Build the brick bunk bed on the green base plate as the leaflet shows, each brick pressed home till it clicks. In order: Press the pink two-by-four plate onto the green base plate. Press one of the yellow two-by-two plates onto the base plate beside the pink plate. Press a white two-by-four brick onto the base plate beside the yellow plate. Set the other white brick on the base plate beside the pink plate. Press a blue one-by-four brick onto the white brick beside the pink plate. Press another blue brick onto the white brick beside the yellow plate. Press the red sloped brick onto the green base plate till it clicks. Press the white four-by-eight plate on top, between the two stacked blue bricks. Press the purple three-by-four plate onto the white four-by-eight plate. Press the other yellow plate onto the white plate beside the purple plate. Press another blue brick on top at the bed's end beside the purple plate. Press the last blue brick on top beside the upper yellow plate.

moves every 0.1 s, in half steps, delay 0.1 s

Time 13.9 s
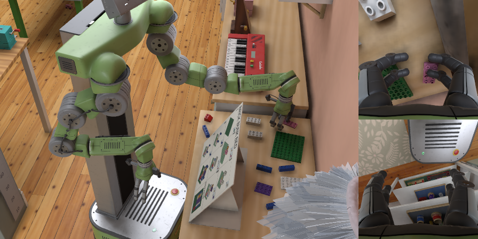C543 R459867537500600500540500592126t518426647i518574647m482574647r482426647e382798539 L610848610501600500559500580029t518522631i518477631m482477631r482524629e534790621

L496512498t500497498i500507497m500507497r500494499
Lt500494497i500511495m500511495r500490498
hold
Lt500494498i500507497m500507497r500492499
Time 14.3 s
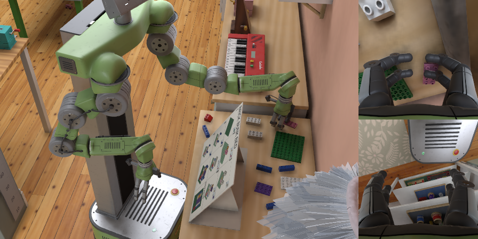C543 R459867537500600500540500592126t518426647i518574647m482574647r482426647e382798539 L610849610501600500559500581017t518518628i518485627m482485627r482516625e533790621

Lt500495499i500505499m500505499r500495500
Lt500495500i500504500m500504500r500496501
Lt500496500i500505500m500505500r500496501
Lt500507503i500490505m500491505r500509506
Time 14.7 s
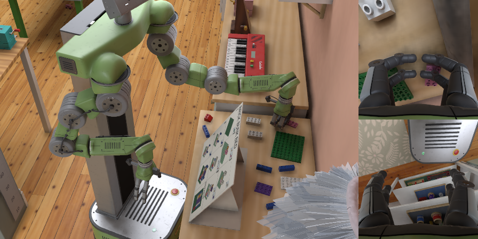C543 R459867537500600500540500592126t518426647i518574647m482574647r482426647e382798539 L610849610500600500559500580005t518512627i518491626m482491626r482510626e534790620

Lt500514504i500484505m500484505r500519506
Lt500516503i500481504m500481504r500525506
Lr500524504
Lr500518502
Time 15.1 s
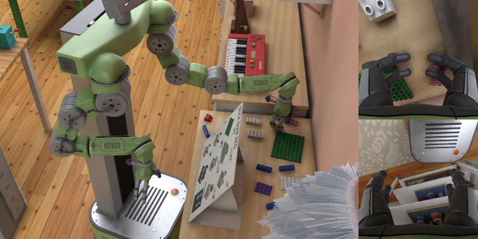C543 R459867537500600500540500592126t518426647i518574647m482574647r482426647e382798539 L610849610500600500560500580038t518527631i518474631m482474631r482530631e533790620

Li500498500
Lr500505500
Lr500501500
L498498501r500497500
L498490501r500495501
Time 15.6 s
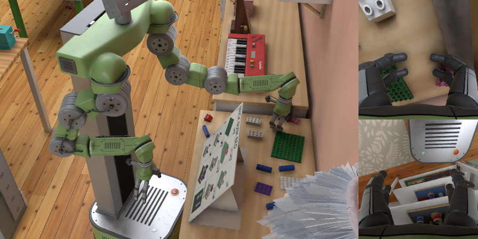C543 R459867537500600500540500592126t518426647i518574647m482574647r482426647e382798539 L610849610500600500560500580041t518529631i518472631m482471631r482539631e534790620

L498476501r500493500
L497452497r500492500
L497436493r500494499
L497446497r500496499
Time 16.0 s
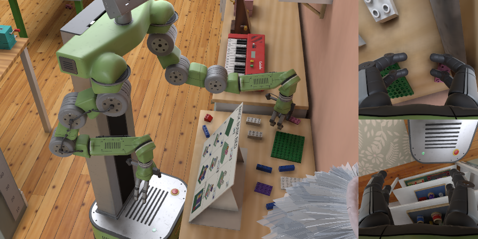C543 R459867537500600500540500592126t518426647i518574647m482574647r482426647e382798539 L609840609500600500559500580041t518529631i518472631m482471631r482531631e534787620

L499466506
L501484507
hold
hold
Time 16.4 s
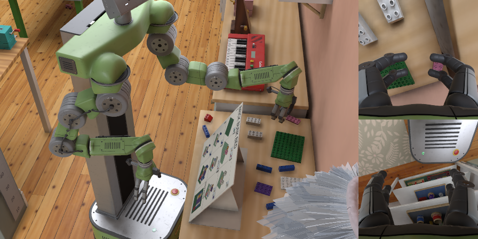C543 R459867537500600500540500592126t518426647i518574647m482574647r482426647e382798539 L610836610500600500559501580041t518529631i518472631m482471631r482529631e534785620

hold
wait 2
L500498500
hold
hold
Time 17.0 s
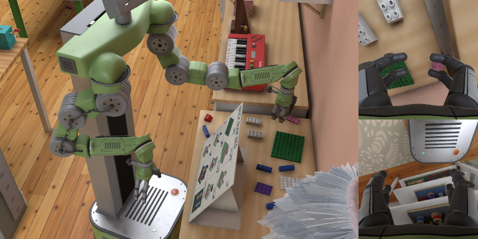C543 R459867537500600500540500592126t518426647i518574647m482574647r482426647e382798539 L610836610500600500559501580041t518529631i518472631m482471631r482529631e535784620

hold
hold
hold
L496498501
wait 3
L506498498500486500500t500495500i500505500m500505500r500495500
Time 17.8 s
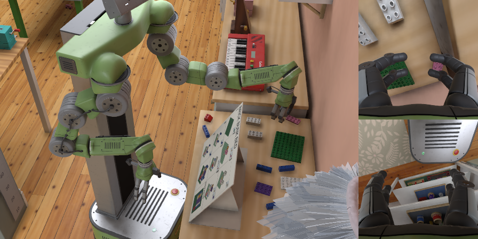C543 R459867537500600500540500592126t518426647i518574647m482574647r482426647e382798539 L609836610500600500559501580041t518529631i518472631m482471631r482529631e534785621

L511498494500468500500
L514498491500450500500i500505500m500505500r500495500
L515500490502438499500t500497500i500505500m500505500r500495500
L515500493502432499500i500505500m500505500r500495500
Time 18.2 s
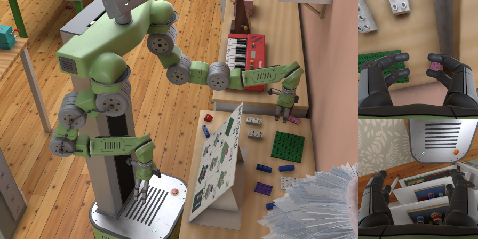C543 R459867537500600500540500592126t518426647i518574647m482574647r482426647e382798539 L613836608500600500528500596031t518524631i518477631m482477631r482524631e538784619

L513500494499430498500t500498500i500505500m500505500r500495500
L515500493499430498500t500497500i500505500m500505500r500495500
L515500496500430500500t500497500i500505500m500505500r500495500
L514500499500430500500t500496500i500505500m500505500r500495500
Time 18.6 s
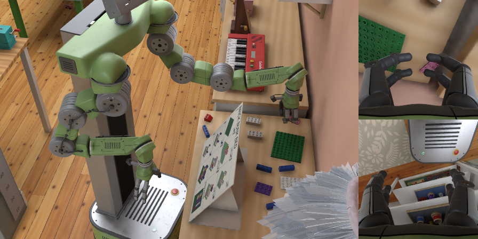C543 R459867537500600500540500592126t518426647i518574647m482574647r482426647e382798539 L616836607500600500475500597022t518521631i518483631m482482631r482518631e541785619

L513502500500430500500t500496500i500505500m500505500r500495500
L513504503500430500500t500496500i500505500m500505500r500495500
L513504507500430497500t500496500i500505500m500505500r500495500
L512504511500432497500t500496500i500505500m500505500r500495500
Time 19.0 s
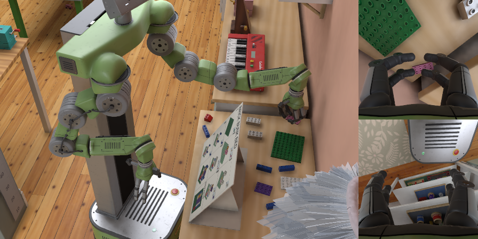C543 R459867537500600500540500592126t518426647i518574647m482574647r482426647e382798539 L619837607499600500434500575013t518516631i518488631m482487631r482513631e544785619

L510504512500432500500t500495500i500505500m500505500r500495500
L509504514500436500500t500495500i500505500m500505500r500495500
L507504515500444500500t500495500i500505500m500505500r500495500
L506504513500460500500t500495500r500496500
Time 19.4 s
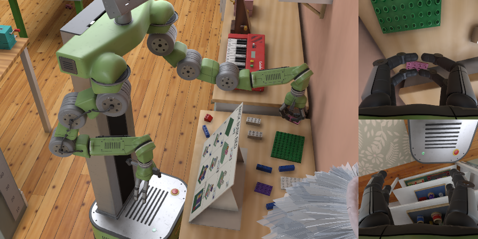C543 R459867537500600500540500592126t518426647i518574647m482574647r482426647e382798539 L622839611499600500405499530000t518510631i518494631m482493631r482507631e546784620

L506502511499476498500t500495500
L502502506499488498500t500497499m500502499r500499499
Lt500498498i500505497m500506497r500495497
Lt500498498i500505497r500494497
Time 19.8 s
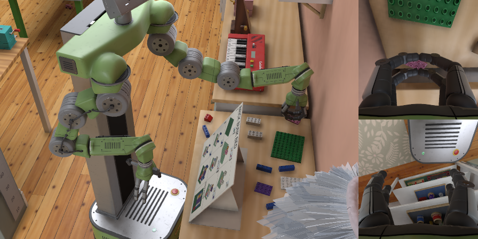C543 R459867537500600500540500592126t518426647i518574647m482574647r482426647e382798539 L623839612500600499402500519000t518508631i518495631m482494631r482507631e547784621

Lt500498498
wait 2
L501510502m500504497r500496497
L503522503i500503498
L503522503t500498498
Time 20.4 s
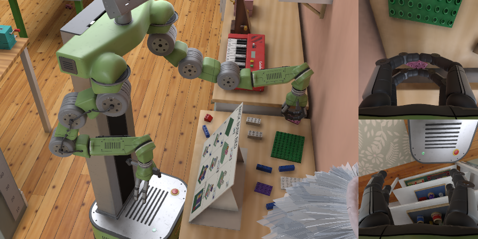C543 R459867537500600500540500592126t518426647i518574647m482574647r482426647e382798539 L624842612500600500402500519000t518508631i518495631m482494631r482506631e547784621

L504518505
L504510505502500499500t500499499
L504506505m500503498r500497498
L500508503
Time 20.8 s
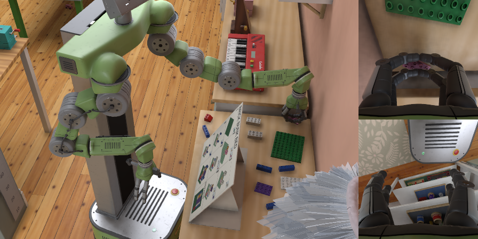C543 R459867537500600500540500592126t518426647i518574647m482574647r482426647e382798539 L625845613500600500402500519000t518508631i518495630m482494631r482506631e548784621

L498510501
L499510498
L499508498
L498506501m500503498r500497498
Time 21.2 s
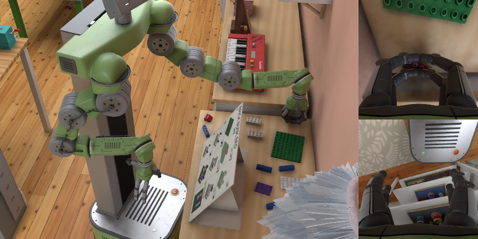C543 R459867537500600500540500592126t518426647i518574647m482574647r482426647e382798539 L625847613500600500402500519000t518508631i518495630m482494630r482506630e548784621

L498506501
Lr500498499
Li500502498m500502499
hold
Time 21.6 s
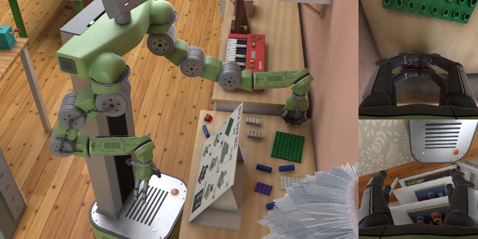C543 R459867537500600500540500592126t518426647i518574647m482574647r482426647e382798539 L625848613501600501402500519000t518508631i518495630m482494629r482507629e548784621

hold
L485504491494500502500t500499499
L473504483490500503500
L466502476487500503500m500501500
L460502473485502504500m500502499r500499500
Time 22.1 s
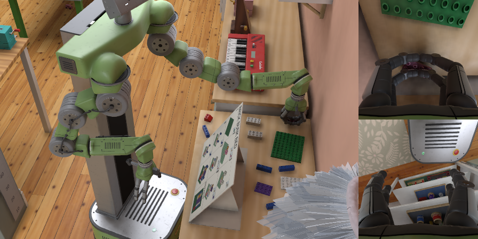C543 R459867537500600500540500592126t518426647i518574647m482574647r482426647e382798539 L621847610500600495402501519000t518508630i518495630m482494630r482506629e545788621

L459502471485500504500m500502499
L462502472485500504500m500502499
L466502474485500504500i500503499
L470502478487500503500r500500501
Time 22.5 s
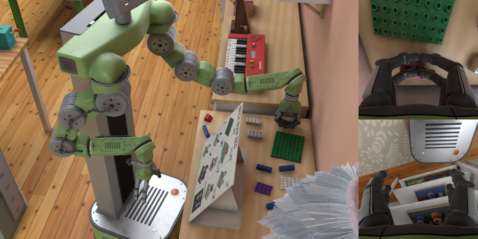C543 R459867537500600500540500592126t518426647i518574647m482574647r482426647e382798539 L614847604498599486402500519000t518508630i518495630m482493630r482506628e539794622

L480502488491500502500m500502499
hold
hold
Lm500502499
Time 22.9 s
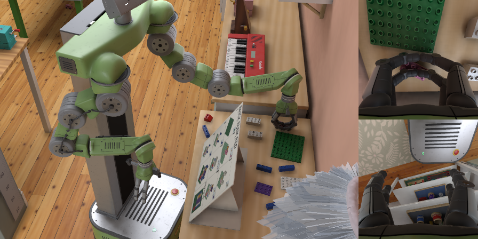C543 R459867537500600500540500592126t518426647i518574647m482574647r482426647e382798539 L611847602497598481402501519000t518508630i518496630m482493630r482506628e537796622

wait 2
L496488498506500501500t500501499i500500499m500499499r500503501
Re500502500 L496472498512504498500t500509501i500489501m500489501r500513503e501482489
L501462502513522497500t500518501i500478501m500478501r500523502
L502464506513542497500t500520502i500476501m500477501r500523501
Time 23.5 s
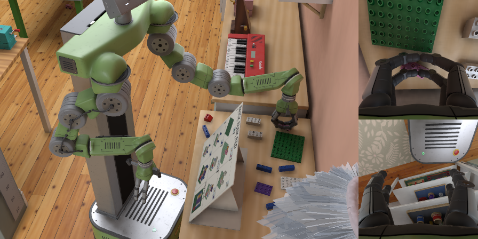C543 R459867537500600500540500592126t518426647i518574647m482574647r482426647e382798539 L611843602497599487403500522006t518513631i518491630m482488630r482512630e538792620

L502476506510556497500
L502486506506566498500t500506500m500493499r500507499
L502492506503570497500t500501500m500498500r500501500
L501494504502568499500t500499499i500500499m500501500
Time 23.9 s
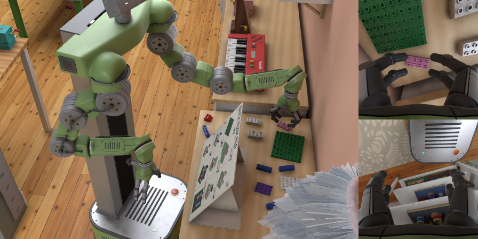C543 R459867537500600500540500592126t518426647i518574647m482574647r482426647e382798539 L612839604495600495426500567044t518530632i518471631m482469630r482531631e540788619

L501494504502568499500t500499499r500499500
L501494504500570497500
L500494503500570497500m500501500
L500494503500568497500r500499500
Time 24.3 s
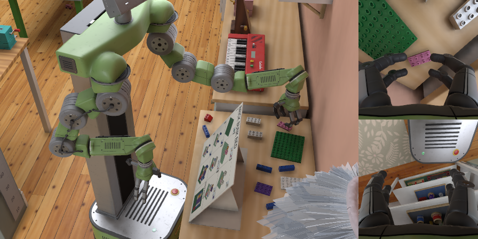C543 R459867537500600500540500592126t518426647i518574647m482574647r482426647e382798539 L613838605495600498464500593042t518529631i518471630m482470630r482530631e540785618

L501494504500568497500
L501494504500568497500t500499500m500501500
L501492504500568497500r500499500
L499492506500568497500
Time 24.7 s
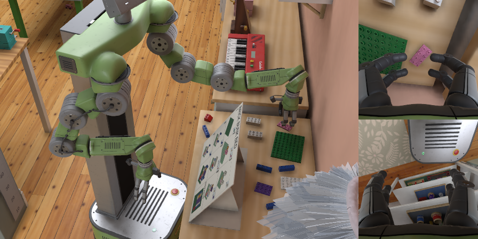C543 R459867537500600500540500592126t518426647i518574647m482574647r482426647e382798539 L613837606497600500515500599042t518529631i518471630m482471630r482529631e540784618

L499492506500564497500
L502494506499556496500
L501496504497540497500
L501498504499524498500
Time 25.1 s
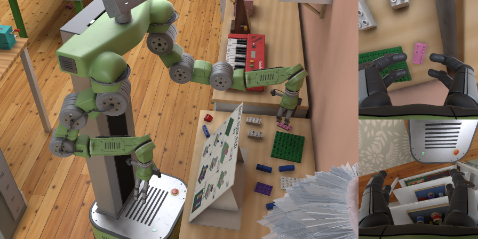C543 R459867537500600500540500592126t518426647i518574647m482574647r482426647e382798539 L614836607500600501559500581041t518528631i518471630m482471630r482529631e539783618

hold
L498498501500502500500
hold
hold
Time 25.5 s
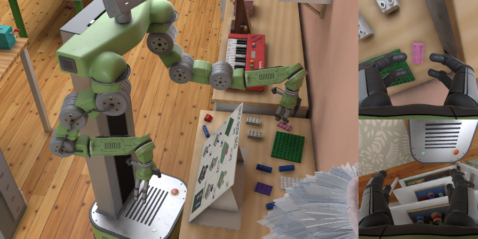C543 R459867537500600500540500592126t518426647i518574647m482574647r482426647e382798539 L614836607500600501563500578041t518528631i518471630m482471630r482529631e539783619

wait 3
Re500502500 L500526500499500498500e497502500
L502550499
L499550498
L499538498
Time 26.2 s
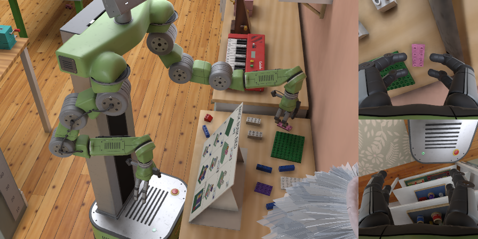C543 R459867537500600500540500592126t518426647i518574647m482574647r482426647e382798539 L614844607500600500563500578041t518528631i518471630m482471630r482529631e538785619

L497526500
L498516501t500498500i500502500m500503500r500497500
L498510501t500492500i500508500m500508500r500491500
L500504500t500493500i500506500m500506500r500494500
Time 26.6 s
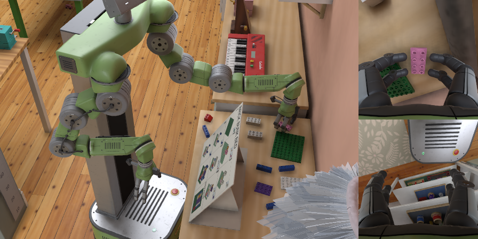C543 R459867537500600500540500592126t518426647i518574647m482574647r482426647e382798539 L614848607500600500563500578037t518526631i518473630m482474630r482526631e538787619

Lt500498499i500503499m500503499r500496498
L497500500t500502499i500501500m500501500r500498499
Lt500499500i500504501m500505500r500495500
Li500504501m500504501r500496501
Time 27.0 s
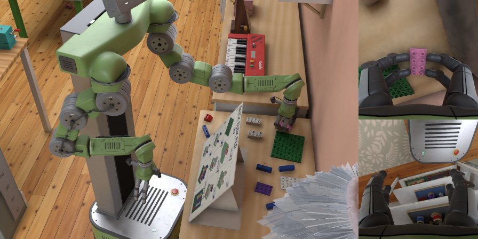C543 R459867537500600500540500592126t518426647i518574647m482574647r482426647e382798539 L614849607500600500563500578030t518524630i518477630m482478630r482521630e538787619

Lt500496501i500504501m500505501r500496501
Lt500496500i500499500m500499500r500501500
Lt500500499i500502499m500502499r500498499
L498500501t500497498i500506497m500507497r500493497
